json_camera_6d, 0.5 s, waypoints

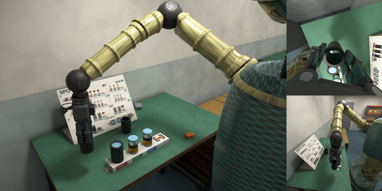R -238 158 866, 0 91 41, -13 -41 90, 56. Base. Camera 1496, 0 -91 -41
{"arm": {"position": [-0.238, 0.158, 0.866], "rotation": [-0.991, 0.050, -0.123, -0.132, -0.408, 0.903], "gripper": 0.056}, "base": [0.000, 0.000, 0.000]}

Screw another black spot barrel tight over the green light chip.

{"arm": {"position": [-0.178, 0.114, 0.879], "rotation": [-0.487, 0.363, -0.794, -0.873, -0.197, 0.446], "gripper": 0.050}, "base": [0.000, 0.000, 0.000]}
